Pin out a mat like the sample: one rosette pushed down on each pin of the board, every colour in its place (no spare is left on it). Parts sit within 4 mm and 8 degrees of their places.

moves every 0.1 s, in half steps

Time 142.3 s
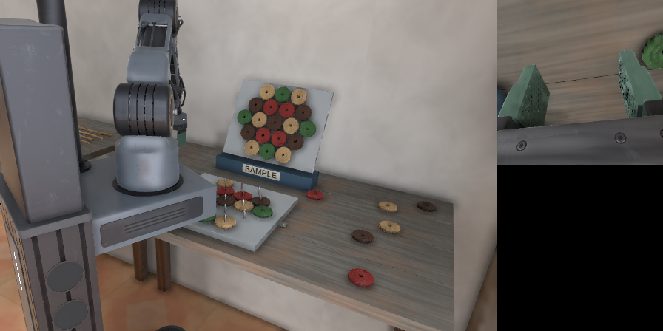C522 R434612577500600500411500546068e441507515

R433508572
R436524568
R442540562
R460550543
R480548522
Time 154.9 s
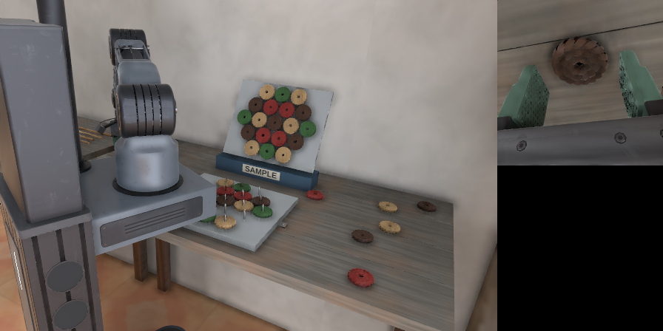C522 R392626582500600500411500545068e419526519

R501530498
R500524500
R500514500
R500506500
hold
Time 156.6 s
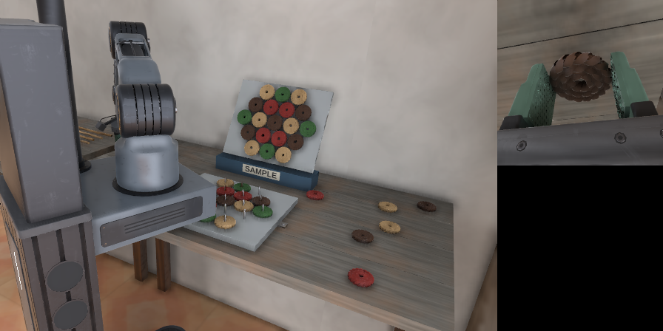C522 R394619579500600501411500545054e420521517

R551442441
R564464430
R575484428
R582496431
R586500436
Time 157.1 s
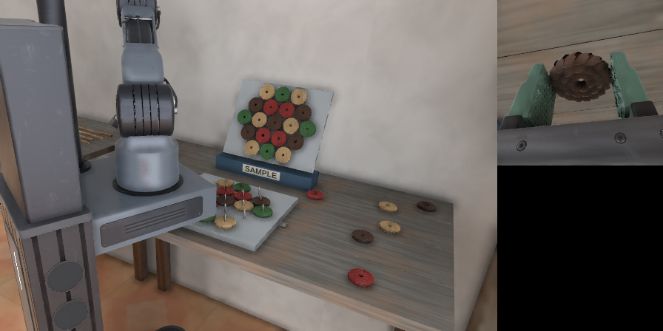C522 R414613560500600501411500545054e429501507

R589500438
R590500441
R589500442
R590500444
R592500442
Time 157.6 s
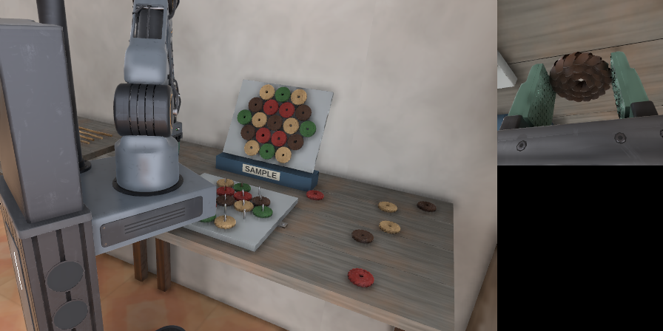C522 R439613544500600501411500545054e442491501

R592500442
R588500440
R586500436498500499500
R583500433
R581500429
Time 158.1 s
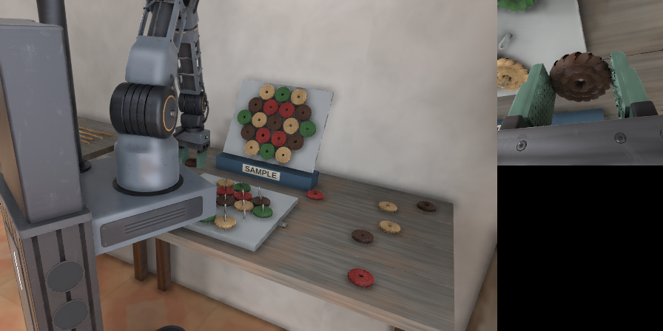C522 R461613529500600500411500545054e455486493

R573504427
R556510437
R539512454
R522508476
hold
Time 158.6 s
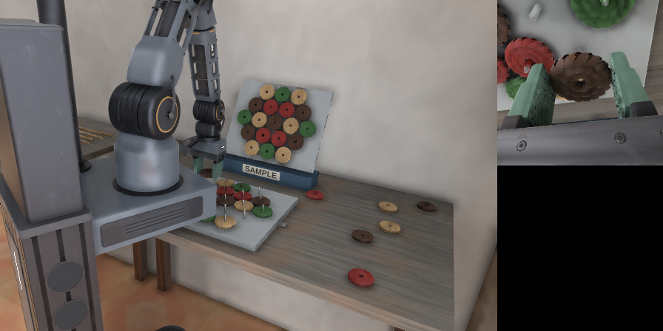C522 R474615514500600500411500546054e464485488

hold
hold
R500500500
R500502500
R500514500
R500524500
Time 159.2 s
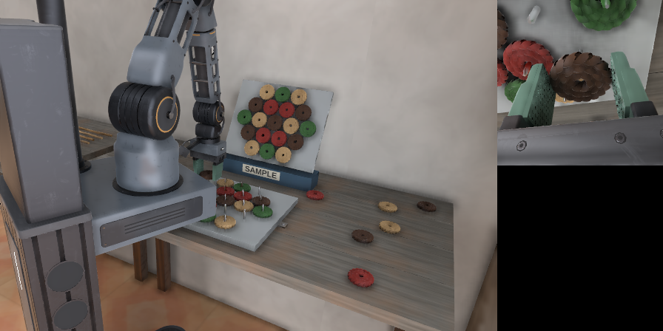C522 R474617514500600500411500545054e464486490

R500524500
R500518500
R501516498
R501516498
R498514499
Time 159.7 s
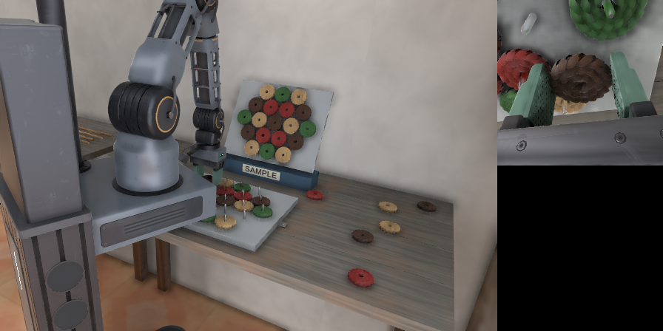C522 R474620514501600501411500545053e466489494

R498512499
hold
hold
R500506500499500502510
R500500500499500502509
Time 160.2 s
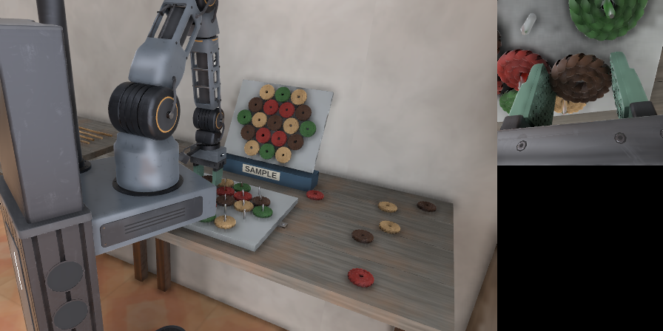C522 R474621514500600500411500546053e466489494

hold
hold
hold
R500496500
R500482500
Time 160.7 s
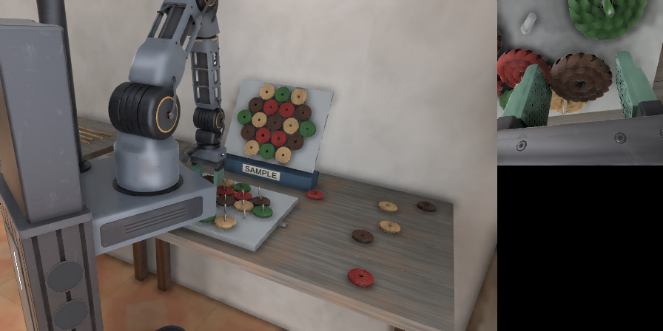C522 R474620514500600500411500545062e466489494

R500472500
R500480500
hold
hold
hold
R500500500500500500476
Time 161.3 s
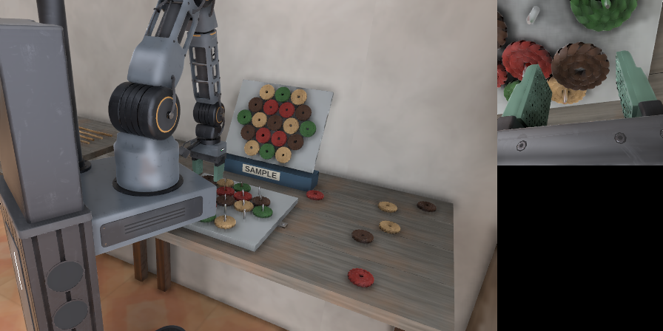C522 R474616514500600500411500546062e464486490

hold
hold
hold
hold
hold
hold
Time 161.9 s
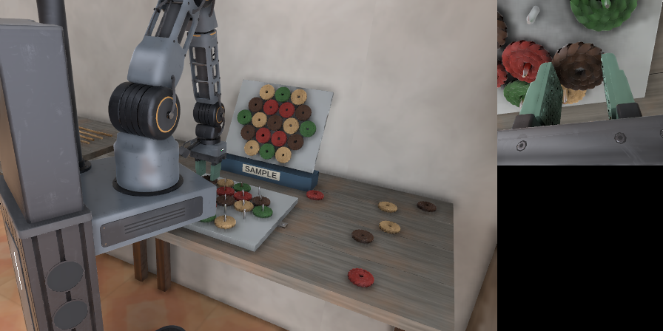C522 R474616514500600500411500545038e464486490

hold
R500502500
R500516500
R500532500
R501540498
R501548498
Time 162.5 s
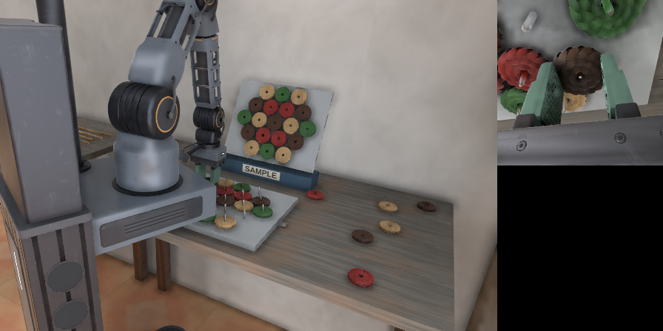C522 R474621514500600500411500546038e466489494

R500542500
R498530499
R498524499
hold
hold
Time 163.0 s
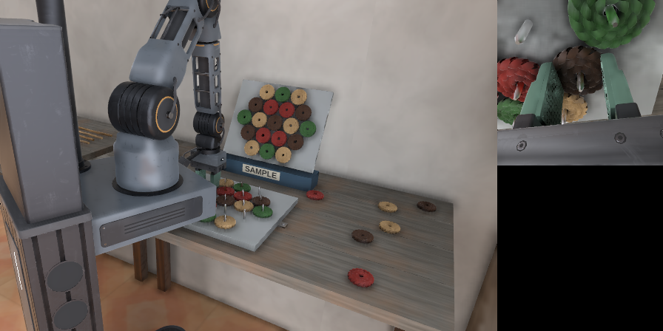C522 R474624514500600500411500545038e467492497

R498490499500500500530
R505458496
R536442484
R571448469500502500500
R591470464500504500500
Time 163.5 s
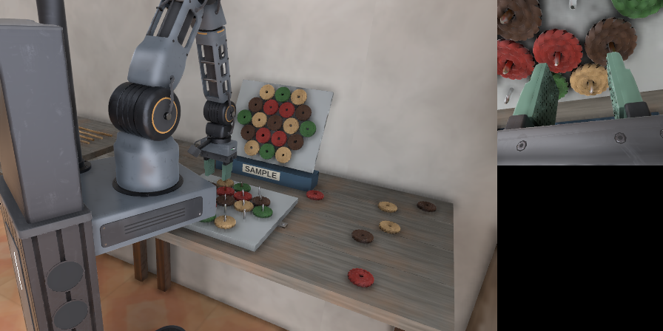C522 R482614511500600500411500546048e468485486

R596488460500504500500
R599496456498504499500
R599500456
R599500456498502499500
R599500456498504499500
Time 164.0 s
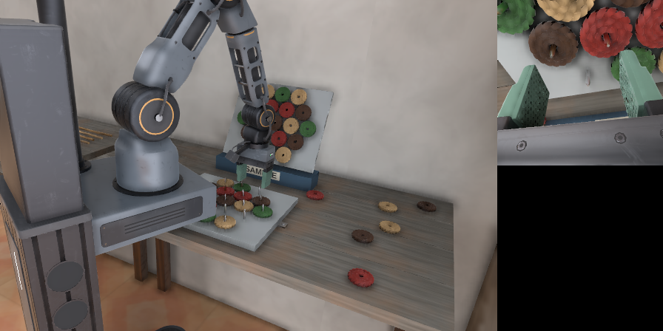C522 R511612498499600500413499549068e481486477

R600500458
R599500459501504498500
R599500456
R599500456498504499500
R599500456
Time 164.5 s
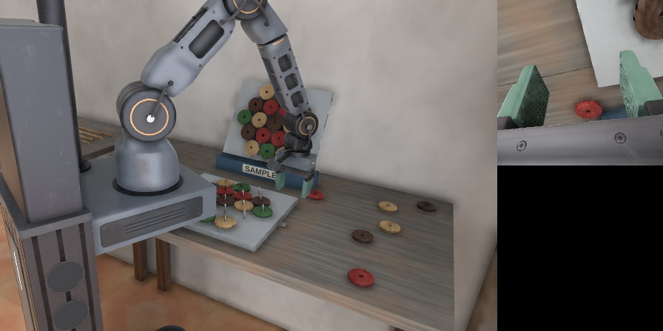C522 R538612487500600500415499552068e494492470

R597500458498502499500
R597500458498504499500
R597500458
R597502458501502498500
R597500458501504498500
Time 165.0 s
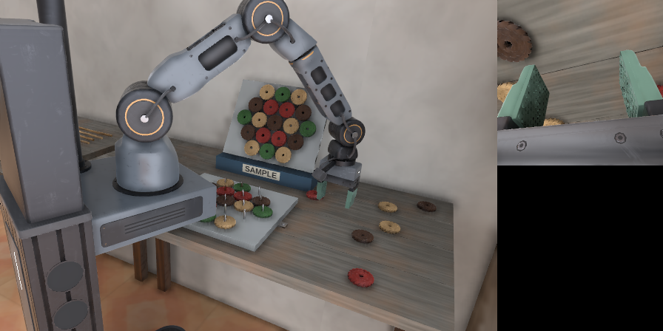C522 R566612476500600500416499554068e506502463

R597500458
R596500457498504499500
R596500457
R593500460500504500500
R578502469
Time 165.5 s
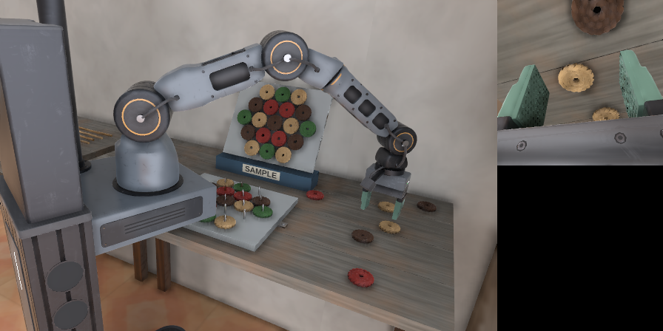C522 R592612464499600500418499557068e518519457

R556502476
R530500489
R509500497
hold
hold
B504500504
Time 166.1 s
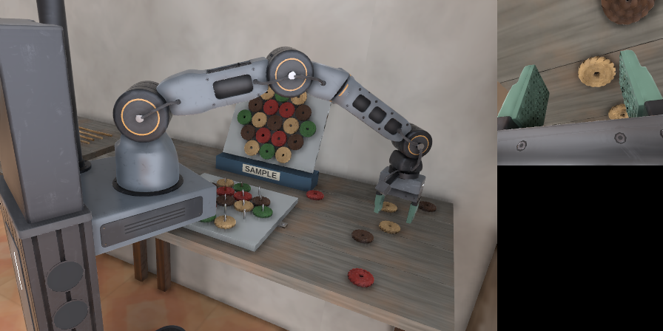C522 R597612462500600500418500557068e521527455

B517500515
B532501530
R503504507 B542502540
B543502540
B534501530
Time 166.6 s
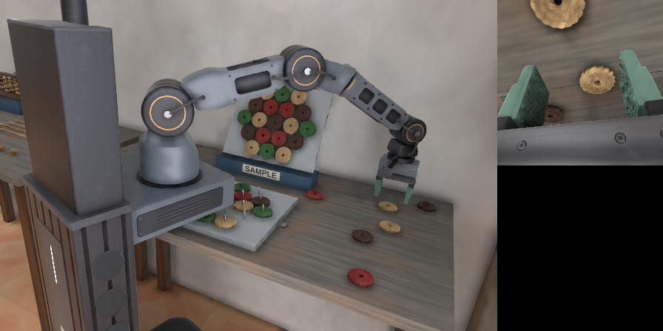C522 R607613492500600500412500547068e532527477

B519500516
R500496494
hold
R499500499
hold
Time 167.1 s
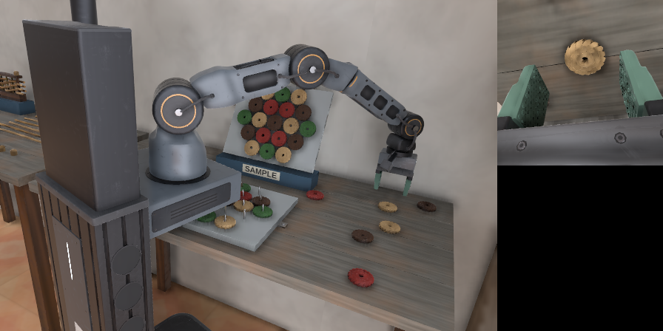C522 R609612499500600500411500545068e534527482

hold
hold
R505524513
R512550525
R515560531
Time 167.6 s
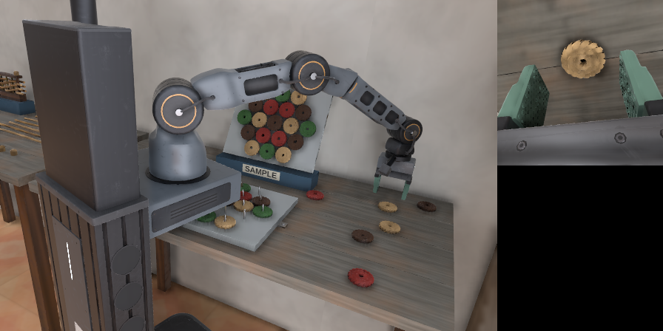C522 R610618502499600500411499545068e536533484

R512554528
R506544517
R503532506
R501522499
R500518500
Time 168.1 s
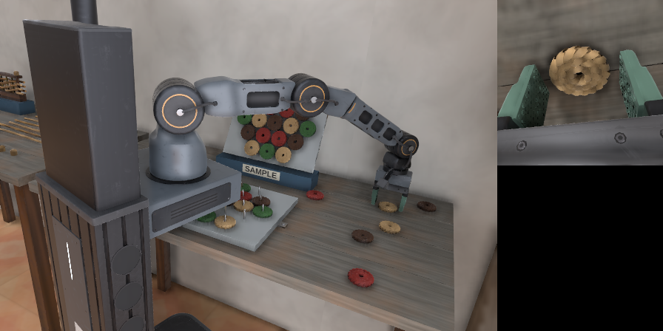C522 R612629506499600500411500545068e537545486

R500510500
hold
hold
R500500500
R500500500500500500460
R500500500500500500460
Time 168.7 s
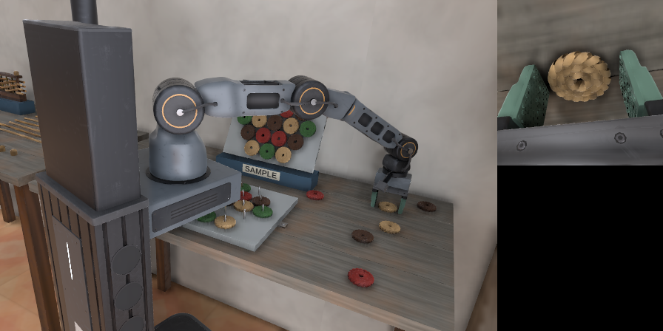C522 R612630506500600500411500545068e537546486

R500500500500500500460
R500500500500500500460
R500500500500500500460
R500500500500500500490
R500496500500500500490
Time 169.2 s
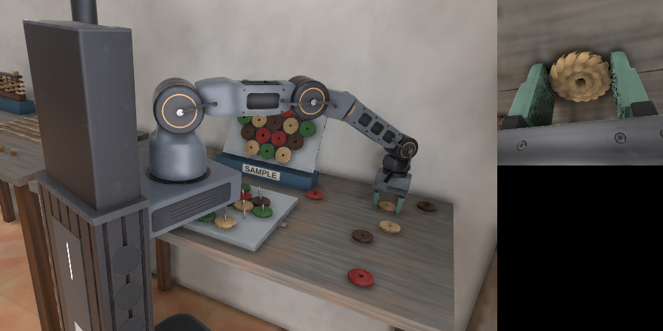C522 R612630506500600500411500545054e537546486

R500478500500500500490
R497456500
R475436501
R448426503
R422440504500500500500
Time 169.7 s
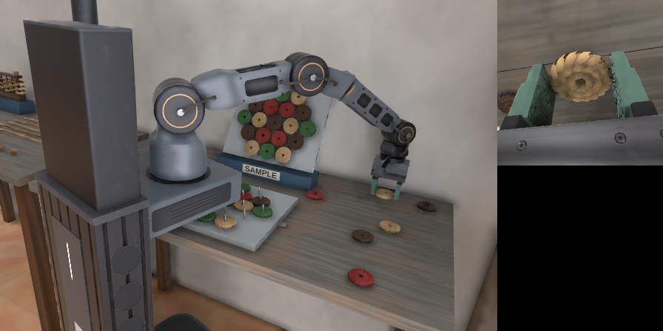C522 R606617506500600500411500545054e534528486

R404466504
R395486504
R393494504
R391500506
R394502505
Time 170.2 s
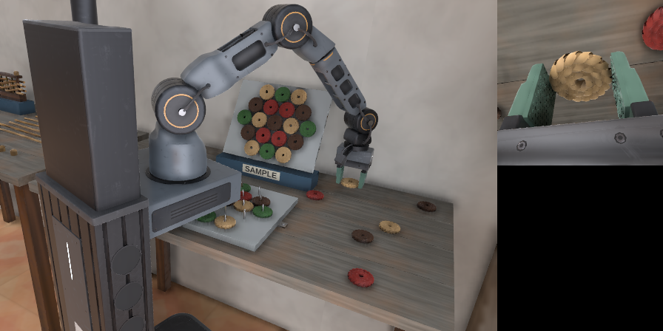C522 R581612507501600500411500545054e520504487

R394500505
R393500504
R393500504
R394500505
R394500505
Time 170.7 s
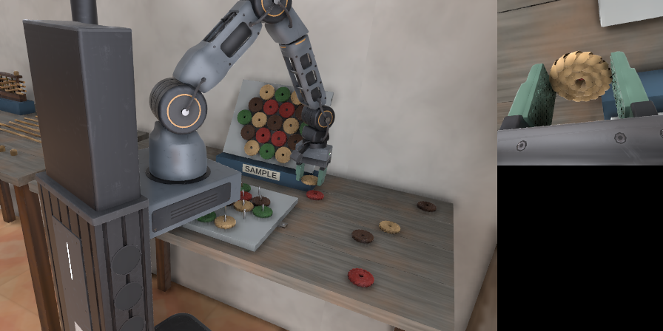C522 R548612508500600500411500545054e507491488

R394500505
R394502505
R398504504
R415506503
R439510504
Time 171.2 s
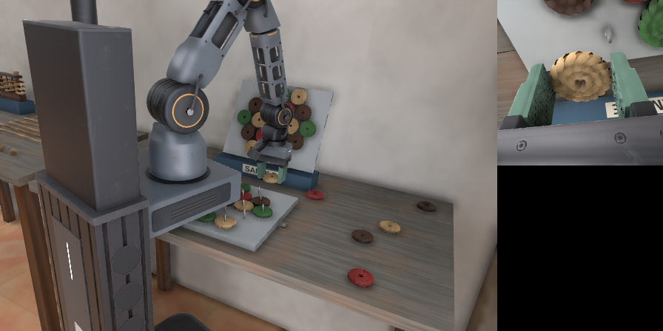C522 R520613509501600500411501545054e495485491

R468508503
hold
hold
hold
hold
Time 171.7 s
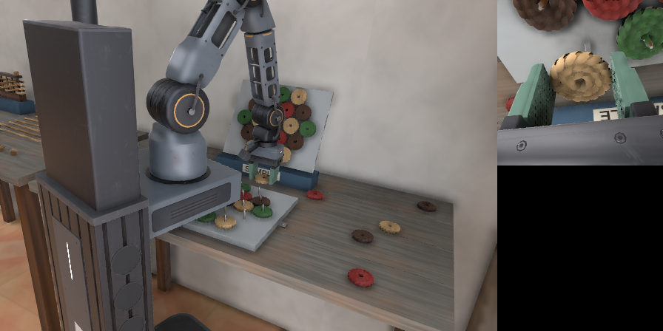C522 R516614509500600500411500545054e494485492

R490508499
R482518499
R487518499
R496516499
R499514499
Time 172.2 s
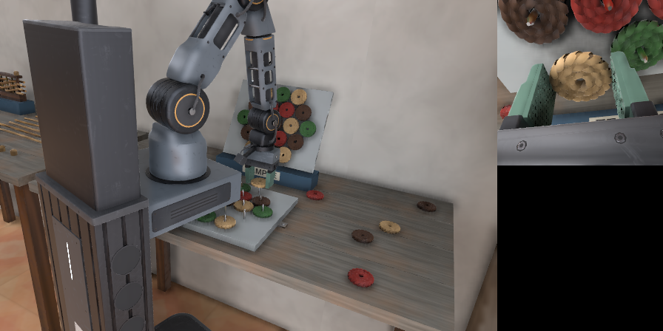C522 R514618509500600500411500545054e496487494

R500514500
R500516500
R500516500
R500514500
hold
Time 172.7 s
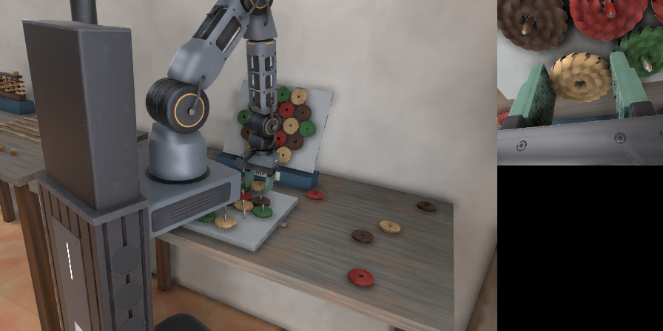C522 R514621509500600500411500545053e498489496

hold
hold
R500504500500500500510
R500500500500500500509
hold
hold
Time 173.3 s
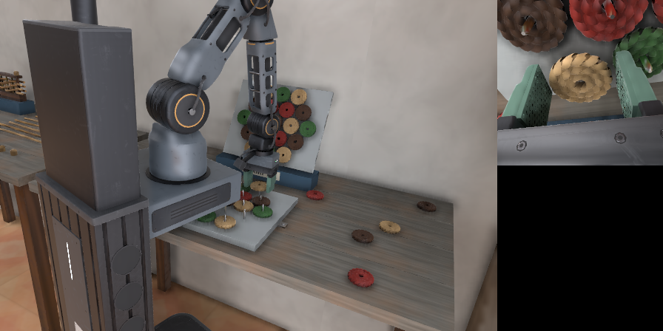C522 R513621509500600500411500545062e498489496

hold
R500496500
R500484500
R500474500
R500480500
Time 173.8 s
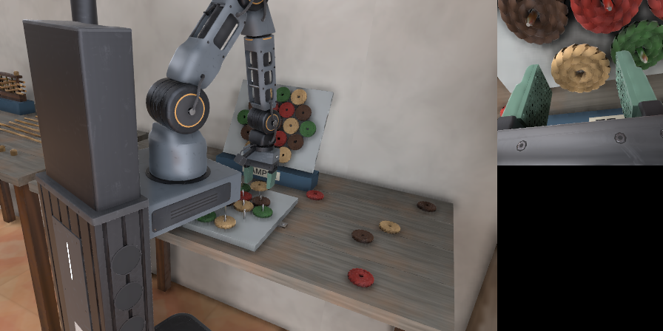C522 R513617509500600500411500545062e496486494

hold
hold
hold
R500500500500500500476
hold
hold
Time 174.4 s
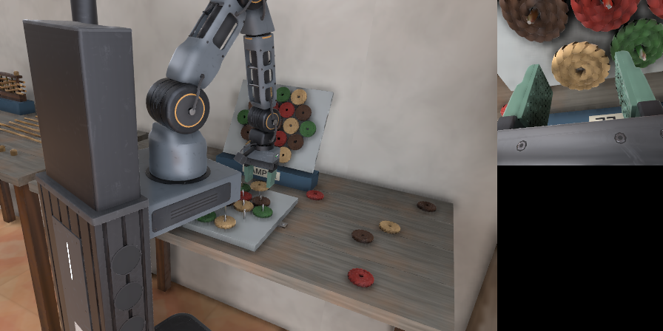C522 R514617509500600500411500545056e495486494

hold
hold
hold
R500502500
R500516500
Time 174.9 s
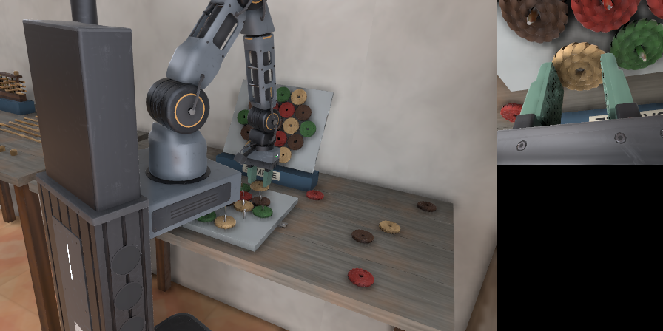C522 R514617509500600500411500545038e495486494

R500532500
R499538499
R499544499
R500540500
R500528500
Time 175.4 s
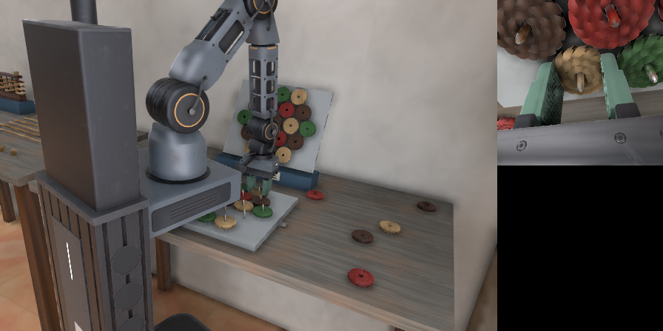C522 R514624509500600500411500545038e501491498

R499524499
hold
hold
R499490499500500500530
R506458497
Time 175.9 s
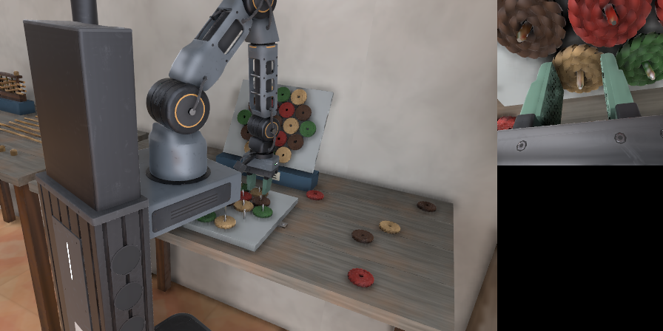C522 R514622509500600500411500545038e500490497

R538442486
R573448472
R595470465
R600488462
R600498462
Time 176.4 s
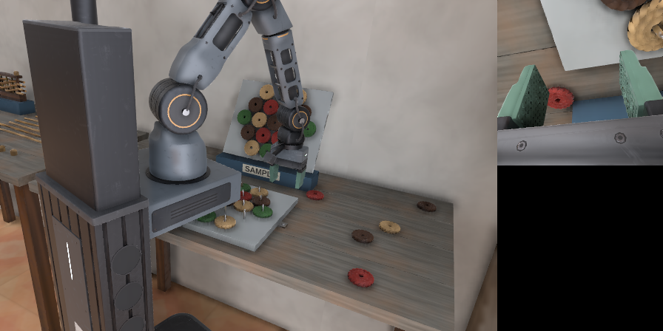C522 R535612501500600501411499545068e501486485

R600500462499500499500
R602500461
R602500461
R600502462
R600502462
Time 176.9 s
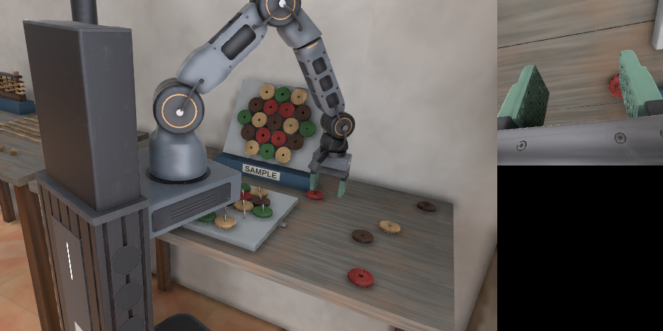C522 R563612490500600500411500545068e513494479

R600500462
R600500462
R600502462
R599508461
R593524464
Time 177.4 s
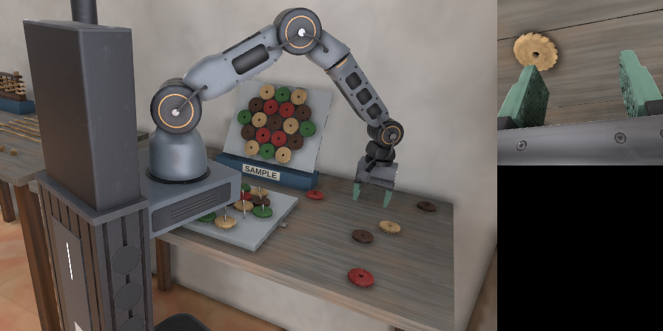C522 R591614480500600500411500545068e526507473

R584540469
R557550479
R531550490
R513532498
hold
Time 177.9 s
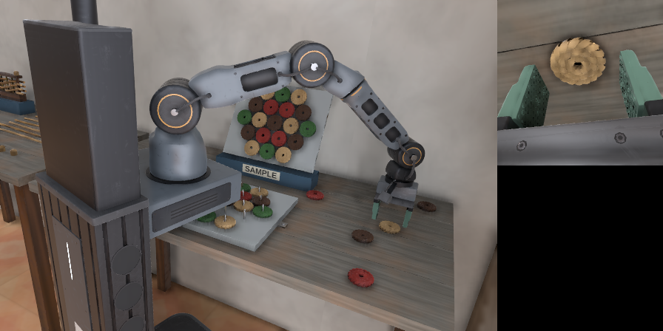C522 R602624476500600500411500545068e535524471

R500500500
hold
R500502500
R503514500
R504528498
R503530500
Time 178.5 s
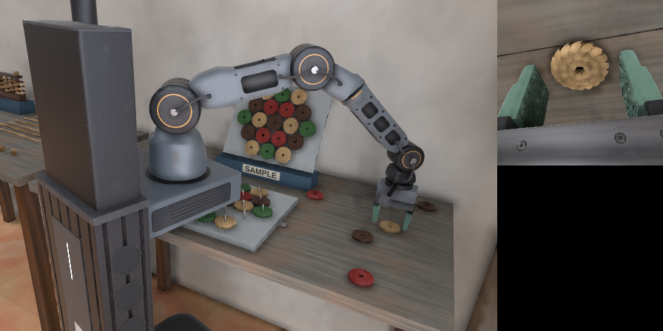C522 R603627476500600500411500545068e536527471

R500520500
R500510500
hold
R500500500
hold
R500500500500500500460
R500500500500500500460
R500500500500500500460
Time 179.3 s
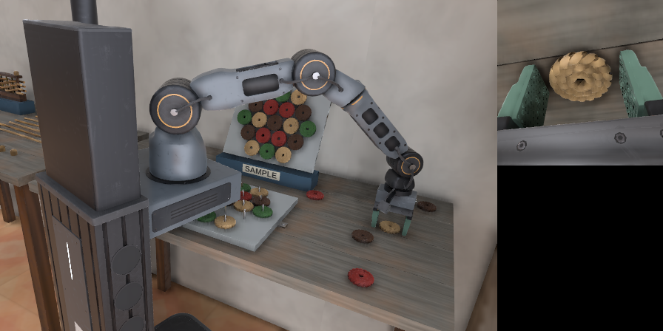C522 R603630476500600500411500545068e536529471

hold
hold
R500500500500500500460
R500500500500500500490
R500500500500500500490
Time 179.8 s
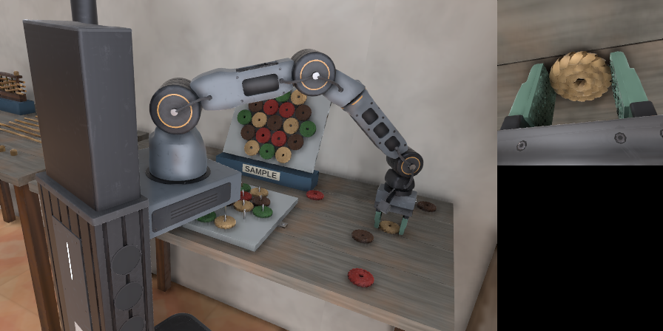C522 R603630476500600500411500545053e536529471

R500496500500500500490
R500478500
R496456502500502500500
R476436511500510500500
R453426522499516501500
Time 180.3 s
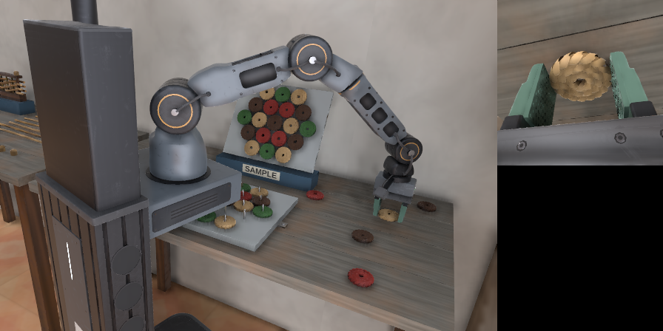C522 R599619477501600500413501550053e533521471

R428442531499520501500
R412466539501522501500
R407484542501522501500
R403494543500520500500
R401500545500520500500
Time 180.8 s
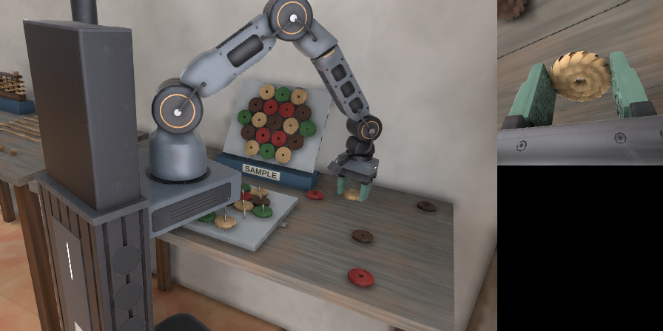C522 R574612488501600500425501566053e520501476

R403500543501522501500
R404500542500522503500
R404500542500520503500
R403500543501520501500
R405500540500520500500
